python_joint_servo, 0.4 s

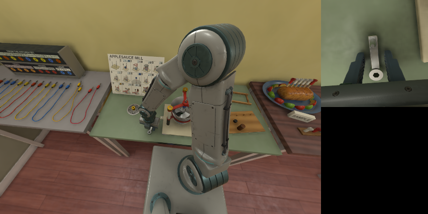R joints -26 22 26 137 -23 25 82, 281 254 15, 1 0 -100, -18 -98 0, 32. Torso joints 449. Base. Camera -4 159 651, 58 7 -81, 12 -99 0
arm.servo_j([-0.445, 0.377, 0.460, 2.394, -0.409, 0.434, 1.433])
arm.gripper.move(0.032)
torso.move(0.449)
base.move(0.000, 0.000, 0.000)

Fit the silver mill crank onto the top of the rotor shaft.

arm.servo_j([-0.447, 0.378, 0.459, 2.394, -0.410, 0.434, 1.434])
arm.gripper.move(0.000)
